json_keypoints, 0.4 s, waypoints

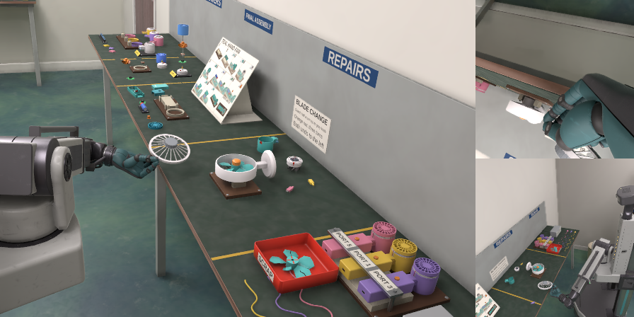R 495 271 45, 51 -70 50, 52 -22 -83, 0, tips 18 44 122, 23 53 121, 7 48 124, -8 29 64, -17 31 56. Base. Camera -156 -884 712, 58 69 -44, 78 -62 7
{"arm": {"points": [433.8, 354.3, -15.0, 489.9, 272.9, 53.7, 500.2, 268.5, 37.2], "thumb": [17.9, 44.5, 121.6], "index": [23.5, 53.1, 120.6], "middle": [6.8, 48.4, 123.5], "ring": [-7.8, 28.9, 63.9], "little": [-17.2, 31.0, 56.2]}, "base": [0.0, 0.0, 0.000]}

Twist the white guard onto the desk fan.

{"arm": {"points": [439.5, 358.9, -34.7, 485.0, 274.2, 37.7, 495.8, 268.7, 21.8], "thumb": [17.9, 66.3, 109.7], "index": [21.6, 45.5, 117.7], "middle": [4.3, 35.8, 116.5], "ring": [-8.1, 29.4, 62.3], "little": [-16.7, 31.0, 56.9]}, "base": [-0.1, 0.0, 0.000]}
